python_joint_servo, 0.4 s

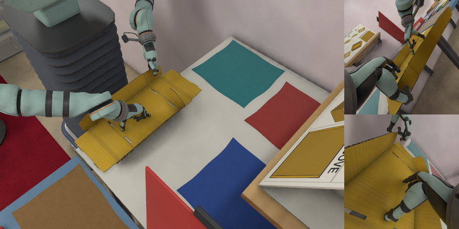R joints 54 37 -73 80 98 -46 -25, 456 -57 10, 0 -1 -100, 18 98 -1, 62, tips 13 -11 102, 13 91 103, 5 37 62. L joints -4 36 -39 123 5 -46 47, 352 120 37, 33 -16 -93, -84 40 -37, 27, tips 13 -12 91, 13 -66 91, 5 -37 63. Torso joints 314. Base. Camera 915 -334 780, -42 41 -81, 71 71 -1
right.servo_j([0.951, 0.646, -1.279, 1.403, 1.715, -0.798, -0.442])
right.gripper.move(0.062)
right.move_thumb(0.013, -0.011, 0.102)
right.move_index(0.013, 0.091, 0.103)
right.move_middle(0.005, 0.037, 0.062)
left.servo_j([-0.066, 0.624, -0.678, 2.147, 0.090, -0.809, 0.815])
left.gripper.move(0.027)
left.move_thumb(0.013, -0.012, 0.091)
left.move_index(0.013, -0.066, 0.091)
left.move_middle(0.005, -0.037, 0.063)
torso.move(0.314)
base.move(0.000, 0.000, 0.000)

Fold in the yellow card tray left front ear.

right.servo_j([0.936, 0.638, -1.274, 1.386, 1.720, -0.786, -0.468])
right.gripper.move(0.047)
right.move_thumb(0.015, -0.006, 0.103)
right.move_index(0.013, 0.092, 0.102)
left.servo_j([0.074, 0.719, -0.725, 2.105, 0.247, -0.759, 0.762])
